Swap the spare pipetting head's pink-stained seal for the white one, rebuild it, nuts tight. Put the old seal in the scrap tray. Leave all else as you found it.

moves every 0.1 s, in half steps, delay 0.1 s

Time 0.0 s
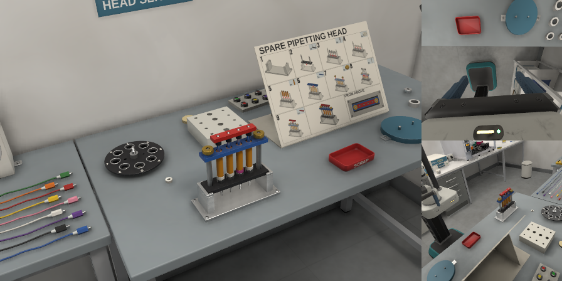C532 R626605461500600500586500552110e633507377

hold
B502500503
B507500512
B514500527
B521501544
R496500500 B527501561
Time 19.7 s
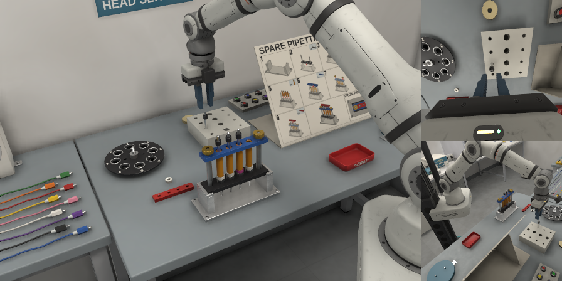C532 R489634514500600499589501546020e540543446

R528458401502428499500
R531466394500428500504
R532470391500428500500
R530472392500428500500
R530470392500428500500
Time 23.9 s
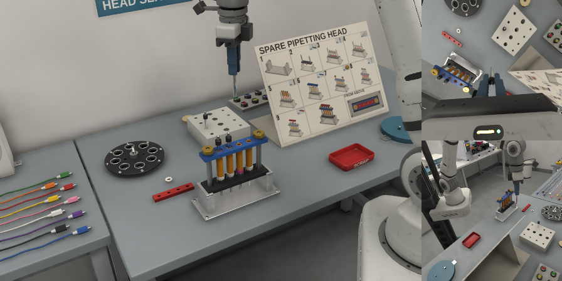C532 R509602494500600499544500590012e561515420

R504496617502572499500
R504506613502572499500
R504530598503564501500
R504554580501550502500
R501580551501528502500
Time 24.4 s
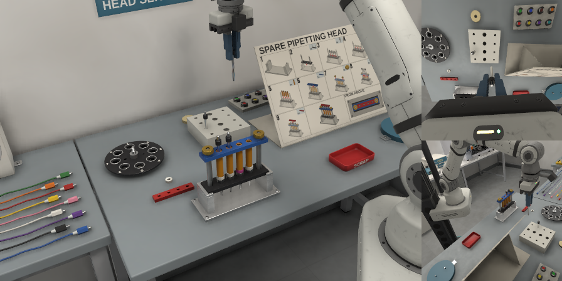C532 R510605521500600500587500550012e555529440

R499594529
R499602510
R501598502
R502584499
R501564497
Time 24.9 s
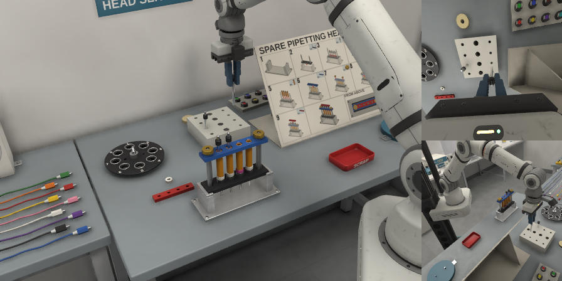C532 R509629527500600500590500543012e552539449

R500540500
R500520500
R500508500
hold
hold
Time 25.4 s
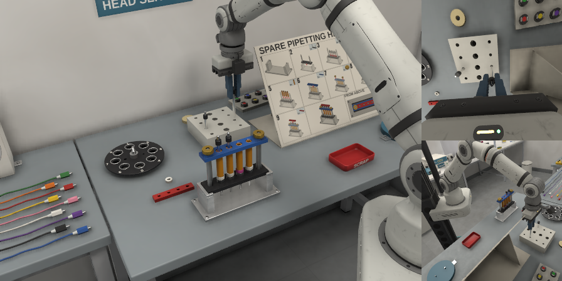C532 R509636527500600500590500543012e550542451

hold
R500500500
R500506500
R499510498
R499512498
R499508498
R500506500
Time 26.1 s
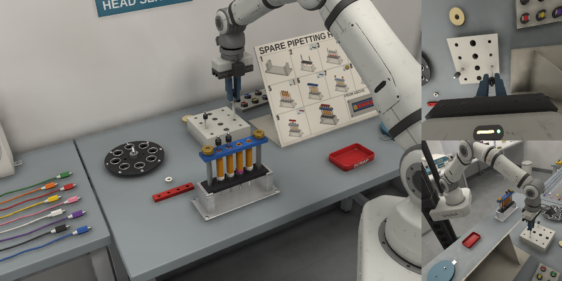C532 R509638526500600500590500543012e550542452

R500506500
R500506500
R500508500
R500510500
R500512500
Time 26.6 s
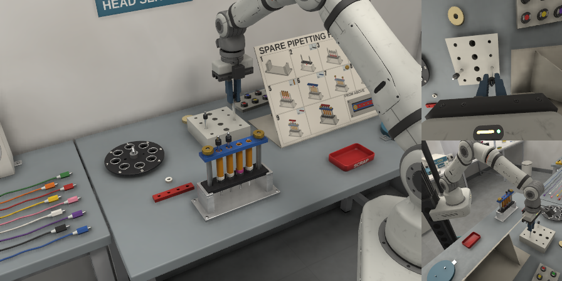C532 R509640527500600500590500543012e550543452

R502512499
R502512499
R500512500
R500510500
R500512500
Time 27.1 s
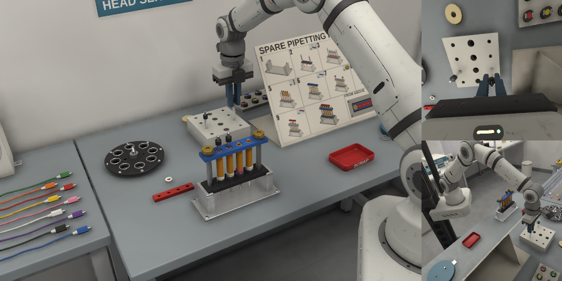C532 R509643526500600500590500543012e549544453

R500512500
R500512500
R500510500
R502510499
R502512499
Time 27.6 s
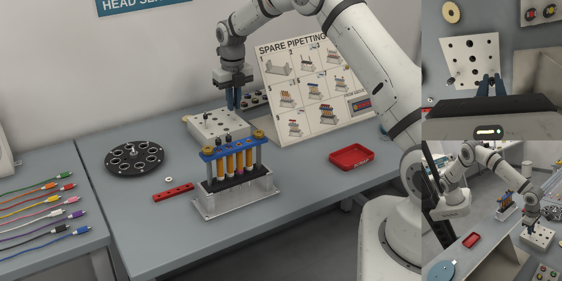C532 R509646527500600500590500543012e549545454

R500512500
R500512500
R500510500
R500510500
R500506500
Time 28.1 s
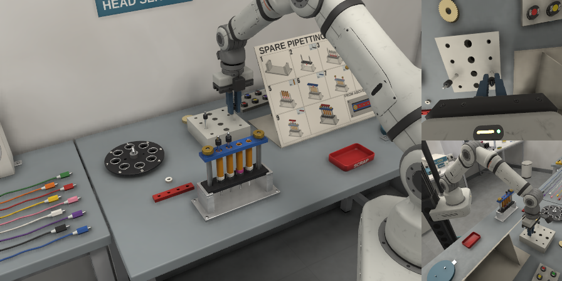C532 R509649527500600500590500543012e549547454

R500504500500500500510
R500500500500500500508
R502500499
hold
hold
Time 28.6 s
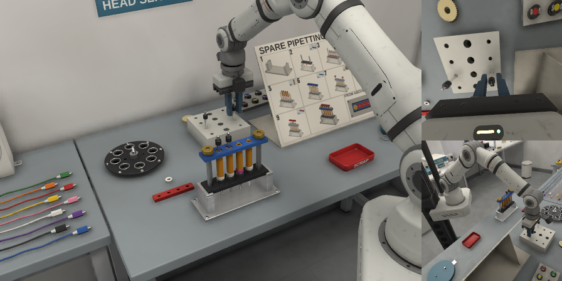C532 R509650526500600500590500543020e548547455

hold
hold
hold
hold
R500474500
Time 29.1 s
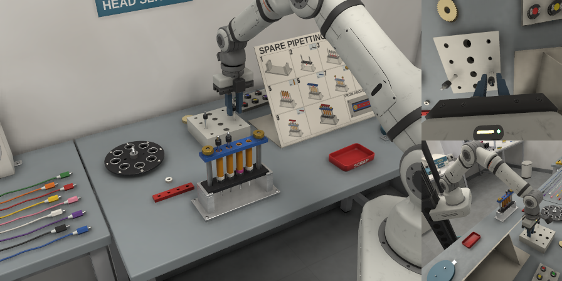C532 R509650526500600500590500543020e548547455

R500446500
R500412500
R499396498
R500384500
R500384496
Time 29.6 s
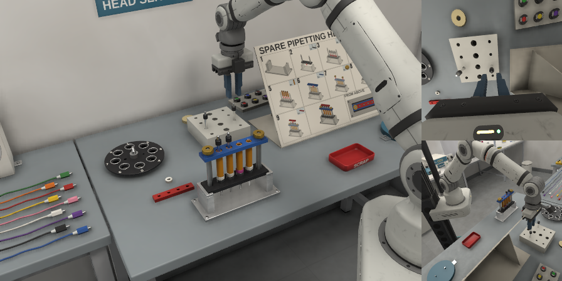C532 R509632526500600500590500543020e550541451

R499384487
R497390472499496498500
R494400448499476498500
R493416427500454500503
R492434406500438500500
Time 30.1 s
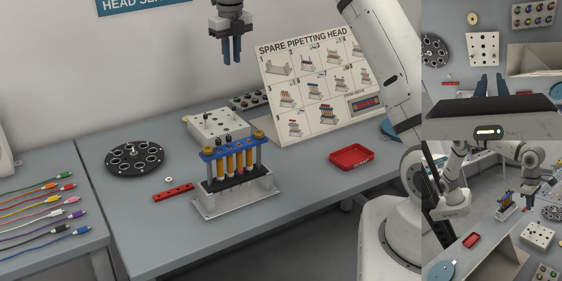C532 R509605519500600500585500552020e554531442

R489452394500434500500
R487470388499434498500
R488480385500434500500
R490490384498434501500
R489500382498434501500
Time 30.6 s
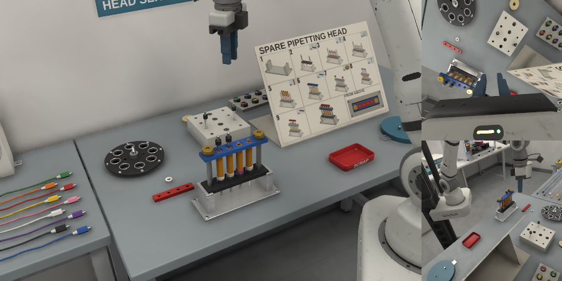C532 R506596492500600501544499590023e560516421

R486514386499434498503
R486522386499436498500
R487530388499438498500
R488536390498438501500
R490548396498438501500
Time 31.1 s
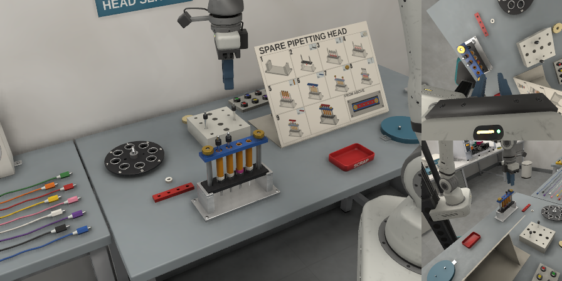C532 R504601463500600500489500599026e566509404

R491560409498442501500
R494578438500462500500
R496590467
R497588488
R498572497
